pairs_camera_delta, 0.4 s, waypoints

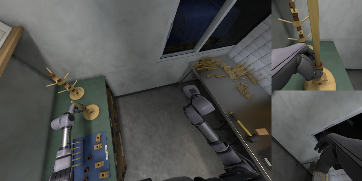R 371 20 675, 34 16 93, -27 -93 26, 43, tips 15 18 124, 23 76 125, 5 76 125, -11 40 66, -27 38 59. L -476 156 819, 42 13 90, 57 74 -37, 25, tips 14 -25 124, 22 -65 126, 5 -64 125, -12 -43 55, -28 -40 51. Base. Camera 985, 0 -44 -90

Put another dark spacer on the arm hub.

R: position x=+0 y=+0 z=+0 rotation rx=+0.0 ry=-0.1 rz=+0.0 thumb thumb_x=+0 thumb_y=+0 thumb_z=+0 index index_x=+0 index_y=+0 index_z=+0 ring ring_x=+0 ring_y=+1 ring_z=-1 little little_x=+0 little_y=+0 little_z=+0 | L: position x=+0 y=+29 z=+57 rotation rx=+0.0 ry=-0.4 rz=-0.1 grip=-15 thumb thumb_x=+2 thumb_y=-17 thumb_z=-4 index index_x=-1 index_y=+12 index_z=-3 middle middle_x=+0 middle_y=+6 middle_z=-2 ring ring_x=+0 ring_y=+1 ring_z=+1 little little_x=+0 little_y=+1 little_z=+1 | base forward=+0 left=+0 turn_left=+0.0
